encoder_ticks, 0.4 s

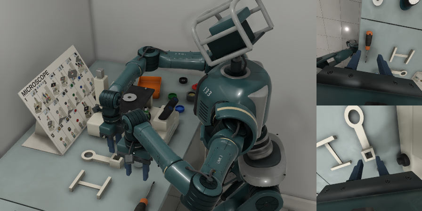R joints 94 -1 -94 73 -83 87 -84, 453 84 90, -3 1 -100, -37 -93 0, 38. L joints 117 78 -98 126 -75 101 122, 333 318 176, 1 0 -100, 95 -30 1, 48. Torso joints 292. Base. Camera 142 1357 1161, 9 -82 -56, -99 -11 -1
3121,2033,981,2883,1101,3041,1090,38,3375,2935,931,3486,1193,3196,3436,48,292,0,0,2048

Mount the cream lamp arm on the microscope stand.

3092,2028,961,2878,1076,3016,1008,38,3375,2935,931,3486,1193,3195,3435,48,292,0,0,2048
